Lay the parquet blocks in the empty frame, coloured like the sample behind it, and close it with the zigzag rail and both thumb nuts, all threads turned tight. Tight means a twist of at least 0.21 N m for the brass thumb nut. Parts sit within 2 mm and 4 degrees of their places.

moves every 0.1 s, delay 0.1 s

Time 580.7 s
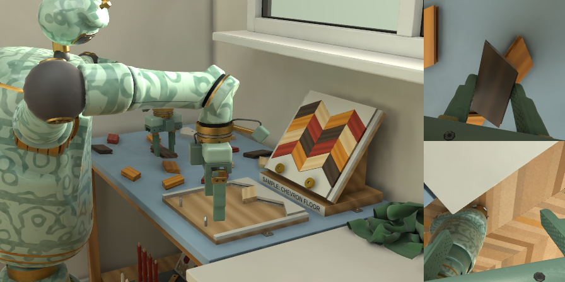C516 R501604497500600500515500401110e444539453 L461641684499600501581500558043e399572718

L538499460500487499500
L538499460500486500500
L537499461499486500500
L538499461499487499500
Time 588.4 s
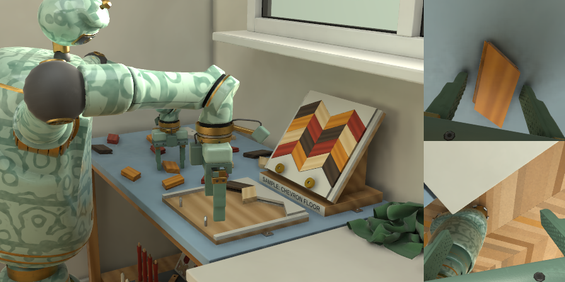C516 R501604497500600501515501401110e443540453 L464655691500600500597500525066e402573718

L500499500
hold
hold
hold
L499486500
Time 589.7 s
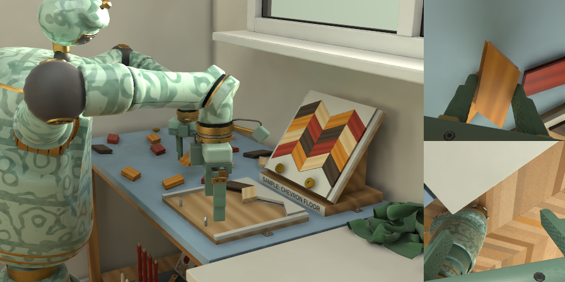C516 R501604497500600500515500401110e444540453 L481641669499600500593501464043e425566714

L533500455500531499500
L533500456500531499500
L532499456499531500500
L532499456499531500500
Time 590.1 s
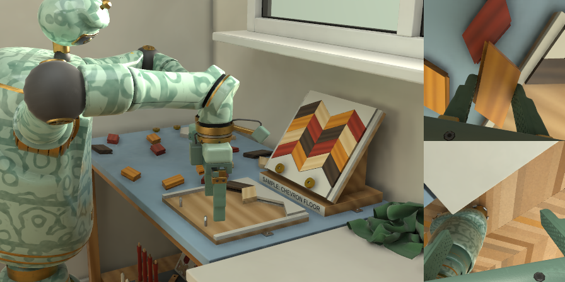C516 R501604497500600500515500401110e444540453 L496641649499600500566501425043e447566703

L532500456499531499500
L533500456500531499500
L533500457500531499500
L532500457500531499500
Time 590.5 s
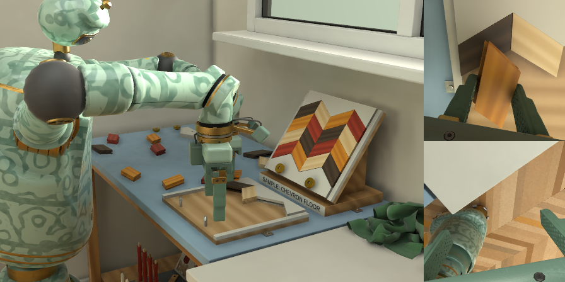C516 R501604497500600500515500401110e444540453 L510641630498600500524501403043e464569686

L532500457499531499500e524509453
L533503457499531499500
L532507459500531499500
L526510466500528499500
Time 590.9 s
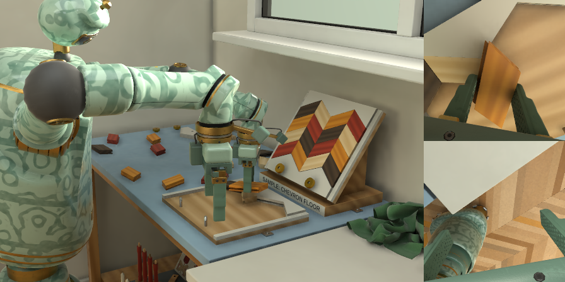C516 R501604497500600500515500401110e444540453 L525642611498600500476499403043e475574665

L520510475500524499500
L511506488500514499500
L504502498500505499500
hold
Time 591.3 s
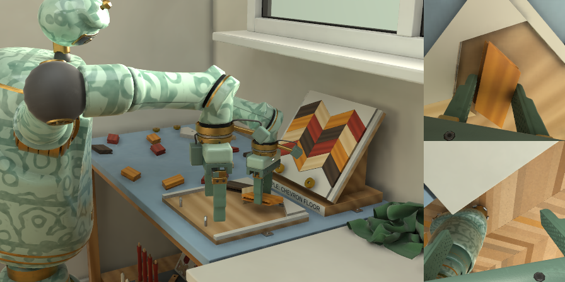C516 R501604497500600501515501401110e444540453 L532645601499600501449500414043e478580648

L500500501
L499501502
L497509508
L496517515500499500500
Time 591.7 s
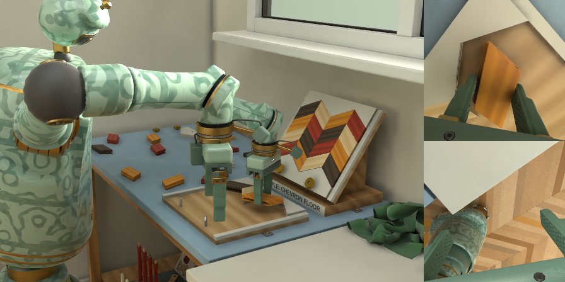C516 R501604497500600501515501401110e443540453 L532646602499600500449500414043e478580648

L498515512
L499510505
L500505501
L500502501500500500510
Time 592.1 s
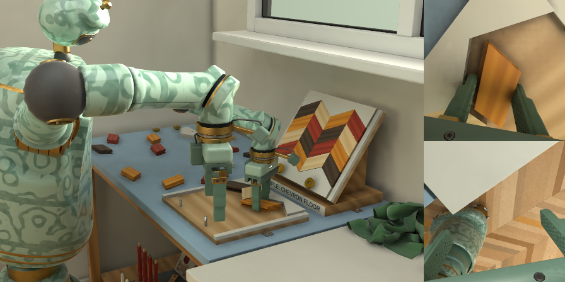C516 R501604497500600501515501401110e443540453 L531652606499600500450500414043e477584651

L500500501500500500505
L500500500
hold
L499499500501500499500
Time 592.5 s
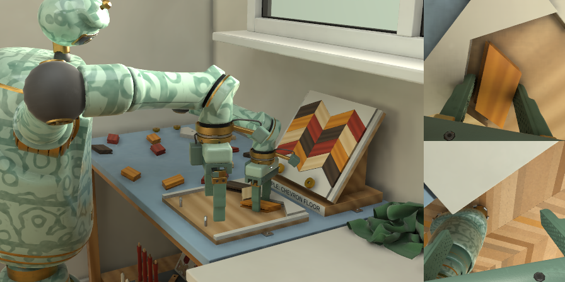C516 R501604497500600501515501401110e443540453 L532652606499600500450500414048e477584651

L499495500506500496500
L500491500512500492500
L500490500515500491500e503484489
L500492501514500492500
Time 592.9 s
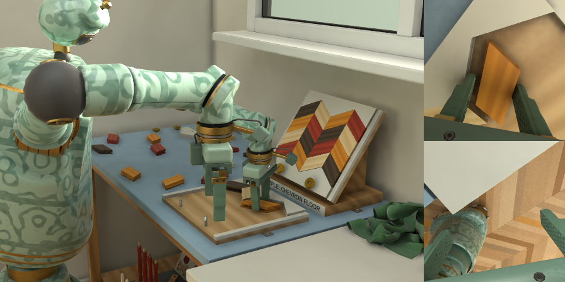C516 R501604497500600501515501401110e444540453 L532650606507599513450514415048e477582650

L503495506508500495500
L505498510
L506499511
L505500508
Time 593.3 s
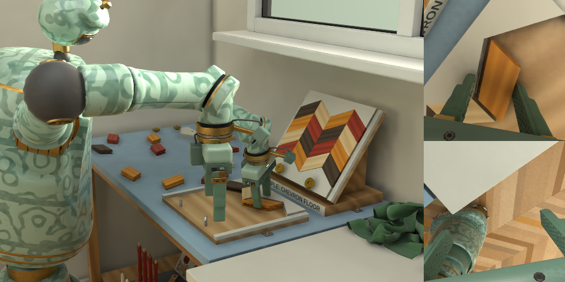C516 R501604497500600501515501401110e444540453 L533648609512597522451526417048e478578648

L502499504
hold
hold
L498491497
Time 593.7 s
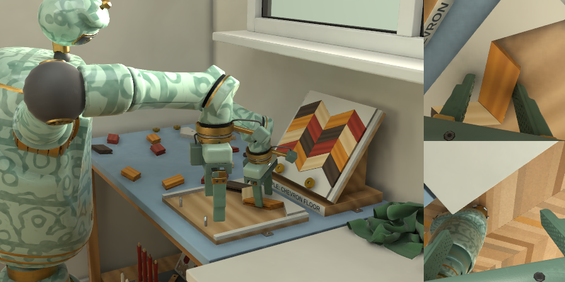C516 R501604497500600501515501401110e443540453 L534648611512597522451525416048e478578649

L495482493
L495476493
L496475501500499500518
L486484519499490501500
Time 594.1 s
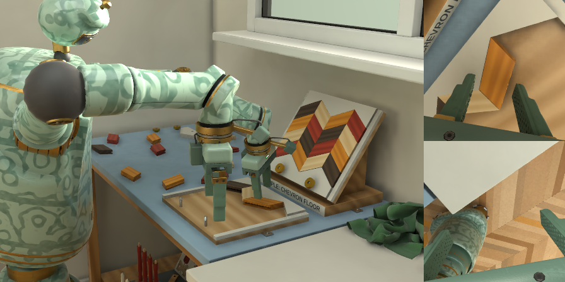C516 R501604497500600501515501401110e444540453 L532639609512597522452526416064e478573650

L475496537498481501500e493485539
L470502546498477501500
L469502546498476501500
L469502546498476501500
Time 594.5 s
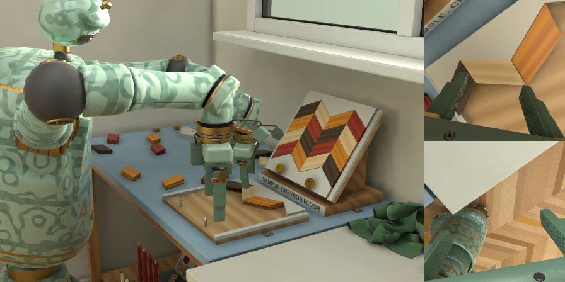C516 R501604497500600501515501401110e444540453 L522638624506597522476523406066e475568664

L469502546498476501500
L469503546497475501500
L470503546497475501500
L470503546498476500500
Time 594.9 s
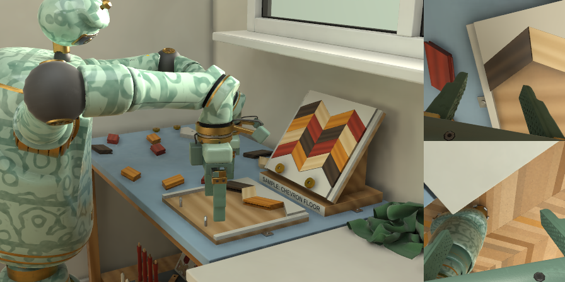C516 R501604497500600501515501401110e443540453 L509639644498598519512519403066e465566684

L470503545498476500500
L470502546498476500500
L470502546498476499500e459498533
L470503545498476499500
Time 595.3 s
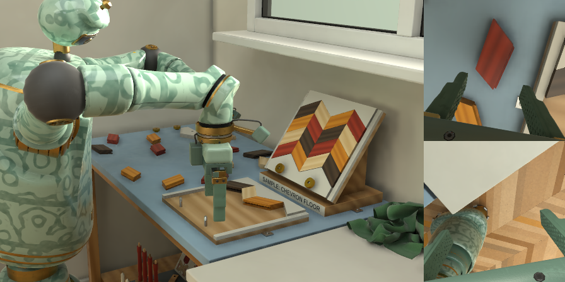C516 R501604497500600501515501401110e443540453 L495640664493599514546515413066e449565701

L470502545498477499500
L470501546498477499500
L470500546498476499500
L471500545499476499500
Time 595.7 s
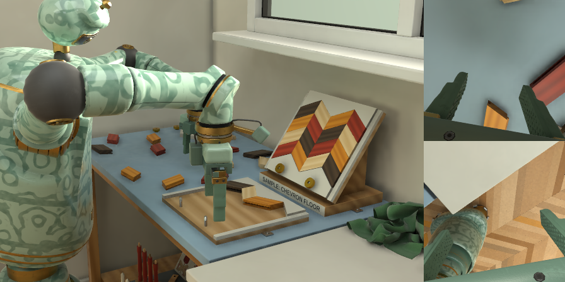C516 R501604497500600501515501401110e444540453 L482641684492599507575511434066e428566713

L471500545499477499500
L471500545499477498500
L471500545500476498500
L471500546500476498500
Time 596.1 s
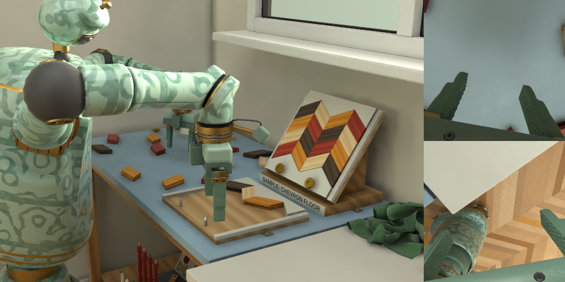C516 R501604497500600501515501401110e443540453 L469641703493600502594508466066e407571718

L472500545500477498500
L472500545500477498500
L472500545500477498500e469509494
L471503545500477498500e473512494
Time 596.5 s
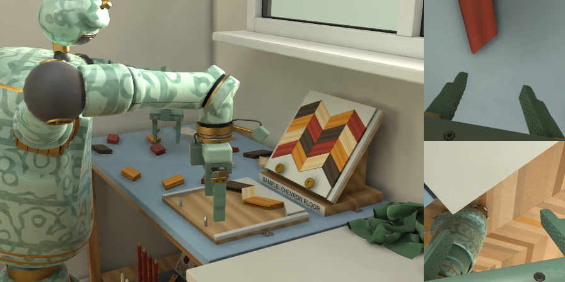C516 R501604497500600501515501401110e443540453 L457641723496600500600504501066e389574717

L473505544501477498500e478509495
L477507537501478498500
L483507527501482498500
L491504515501490499500
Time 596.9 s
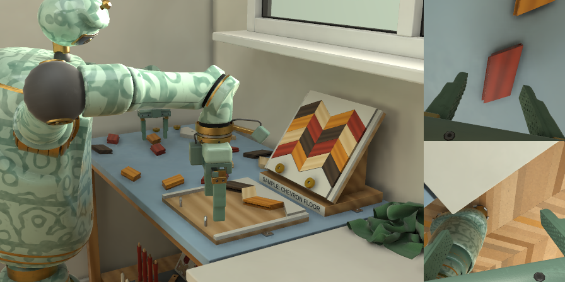C516 R501604497500600501515501401110e443540453 L446644741500600499594501535066e380578715

hold
L500499500501499500500
hold
hold
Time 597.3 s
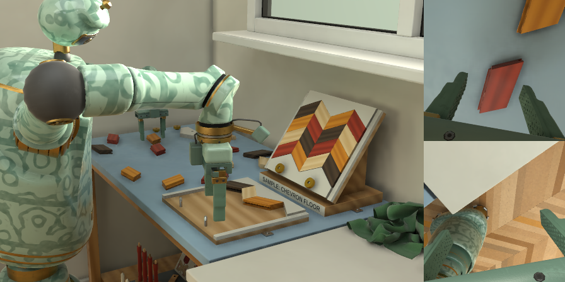C516 R501604497500600501515501401110e443540453 L444644743500600500591500541066e378578715

L508508496500502500500
L514516492500504500500
L511515493
L504511495
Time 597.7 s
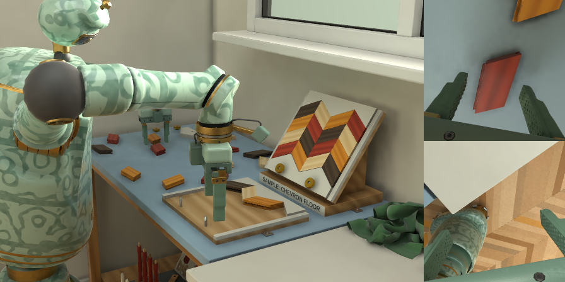C516 R501604497500600501515501401110e443540453 L448649741500600500593500537066e382577716

L501511497
L501513498
L500509499
L499504499
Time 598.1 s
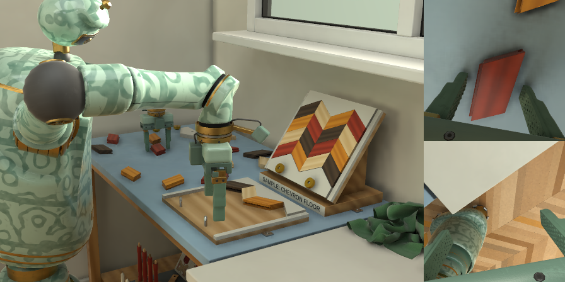C516 R501604497500600501515501401110e443540453 L449654740500600500593500537066e384577716

hold
hold
L500499500500500500464
hold
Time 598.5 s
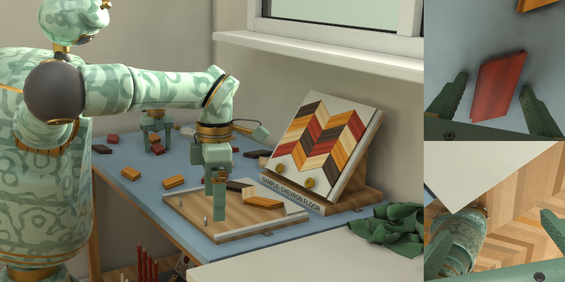C516 R501604497500600501515501401110e443540453 L448655740500600500593500537065e384577716

L500500500
hold
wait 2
L500487500
L501473497500499500500
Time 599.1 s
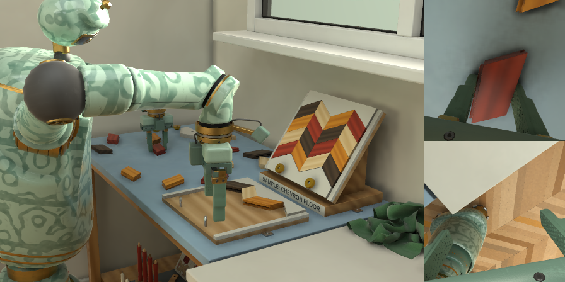C516 R501604497500600501515501401110e443540453 L449655740500600500593500537043e384577716

L508468483500491500500
L517471468500482500500
L523482459499478500500
L526493455499477500500
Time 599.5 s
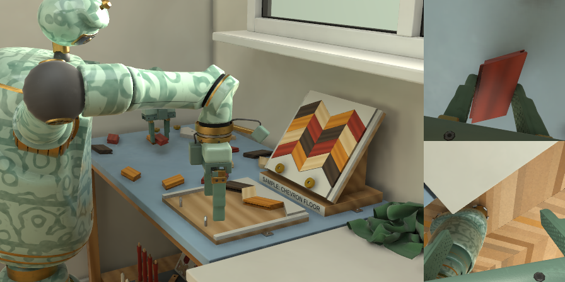C516 R501604497500600501515501401110e443540453 L453642733500600501587499550043e383576716

L527498453499478500500
L527499452499478500500
L527500452499477500500
L527500453499477500500
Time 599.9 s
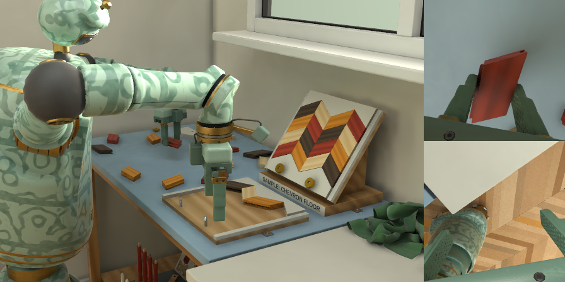C516 R501604497500600501515501401110e444540453 L465641712500600501565499576043e393573718

L527499453499477500500e540489500
L526499453500478499500
L527498453500477499500
L526500452499477500500
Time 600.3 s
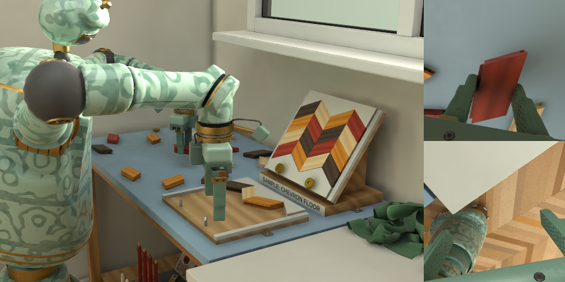C516 R501604497500600501515501401110e444540453 L477641692500600501535499594043e411569717

L527499452499478499500
L527499453499478499500
L526499453499477500500e547489477
L526500453499477500500e546489473
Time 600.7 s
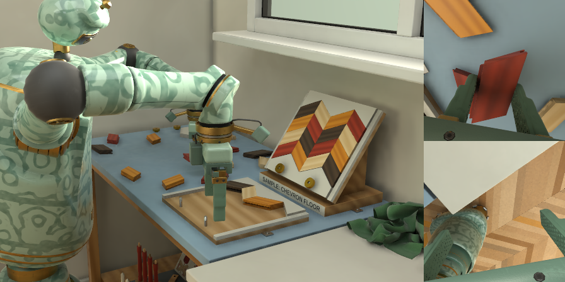C516 R501604497500600500515500401110e444540453 L489641671500600501501499600043e432565711

L527499452499477499500e544490469
L527499452499477499500
L526498453499478499500
L526499453500478499500
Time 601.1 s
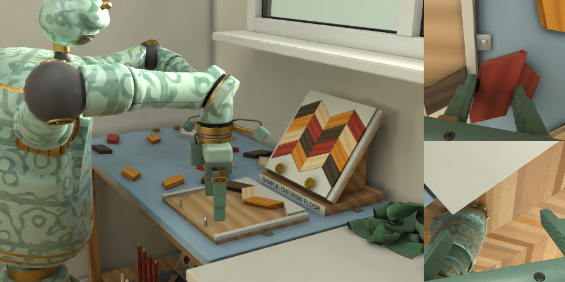C516 R501604497500600500515500401110e444540453 L501641650499600501466499594043e452561697

L527499453500477500500
L527499452499477500500
L526499453499478499500
L526499453499478499500
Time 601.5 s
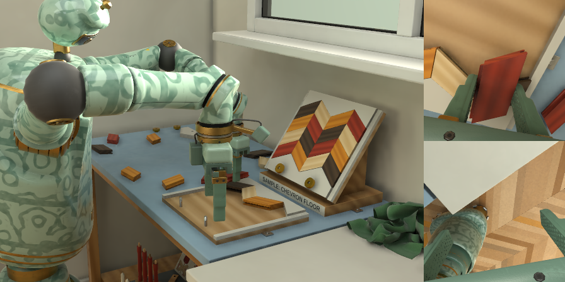C516 R501604497500600500515500401110e444540453 L513641629499600501437498577043e467559678

L526499453499477499500
L526500453499477499500
L526503453499478500500
L526506456500478500500
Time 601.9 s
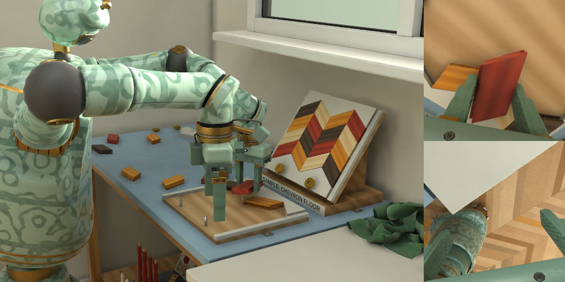C516 R501604497500600500515500401110e444540453 L524641609499600501414499551043e476561656

L522508463500479499500
L517509472499482499500
L509506486499489499500
L503502496
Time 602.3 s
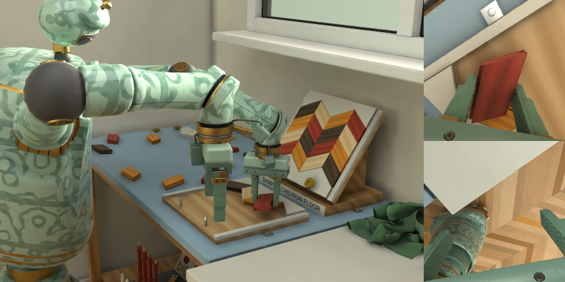C516 R501604497500600501515501401110e444540453 L534645592498600500403498523043e479570633

L501499501
hold
hold
hold
hold
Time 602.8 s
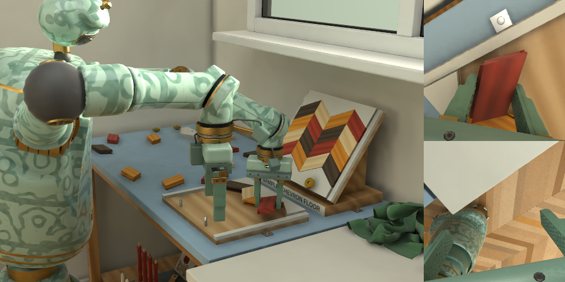C516 R501604497500600501515501401110e443540453 L535645591499600500402499520043e478571631

L499499502
hold
hold
L500500500
hold
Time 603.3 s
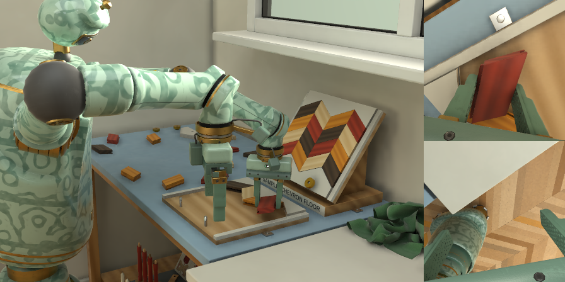C516 R501604497500600501515501401110e443540453 L535645591499600500402499520043e479570632

L499504500
L499512500
L499516500
L500513500
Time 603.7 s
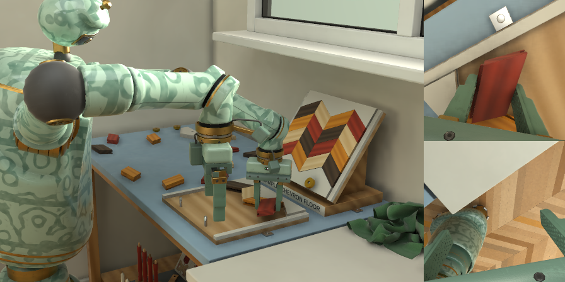C516 R501604497500600501515501401110e443540453 L535648591499600500402499520043e478572631

L502507501500496500500
L504502502500491500500
L506500502500488499500
L506500502500487499500
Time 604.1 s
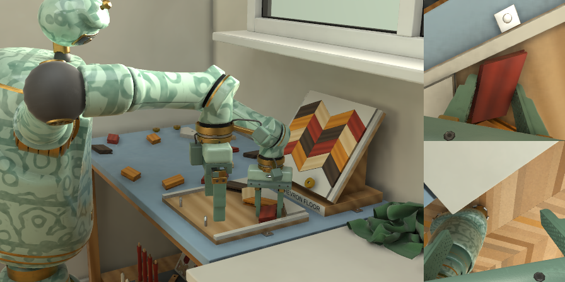C516 R501604497500600501515501401110e443540453 L536652592499600500401499513043e478576630

L504500501500490500500
L502500501
L500500500500499500510
L500500500500500500505
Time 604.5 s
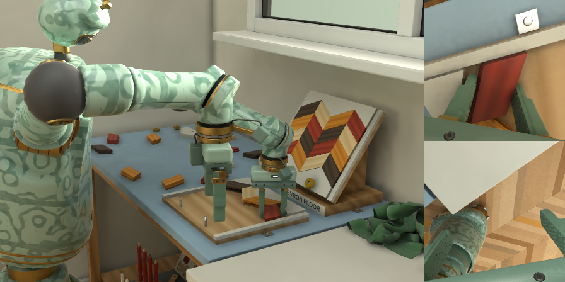C516 R501604497500600501515501401110e443540453 L538652592499600500400499499043e478577627

hold
hold
L500496499501500496500e501494511
L500492498501500489500
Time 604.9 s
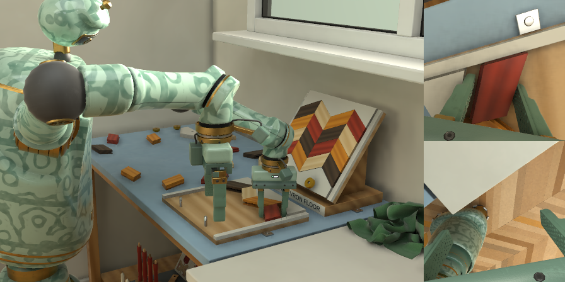C516 R501604497500600501515501401110e443540453 L538652592499600500400499499048e478578627

L500490498500500484500
L500491499500500483500
L503494501499500487500
L508497504
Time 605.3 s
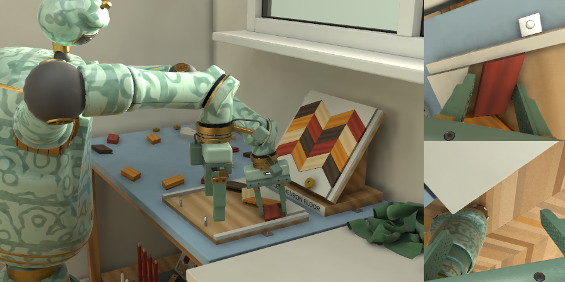C516 R501604497500600501515501401110e444540453 L538649592520598501402520499048e479568638

L511499507
L510500506
L507500504
hold
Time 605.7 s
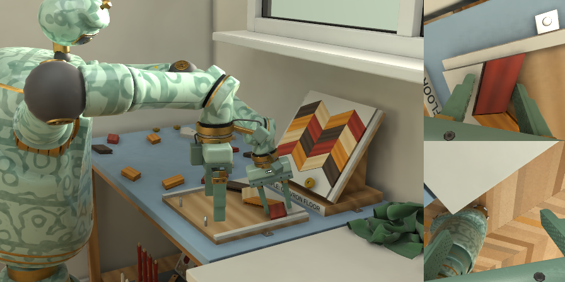C516 R501604497500600501515501401110e444540453 L542648594525597500403525499048e479568639

L501499501500500499500
hold
hold
L495491501
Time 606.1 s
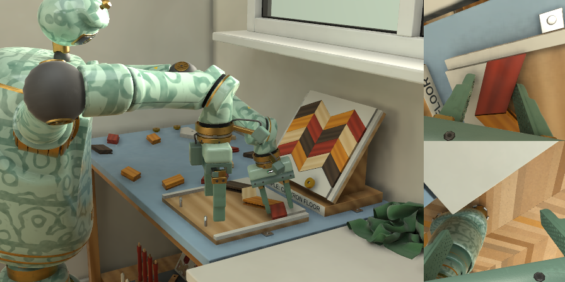C516 R501604497500600501515501401110e443540453 L543648594525597500403525499048e479569639

L491482501
L492475500
L494474503500502500518
L485484517501508501500
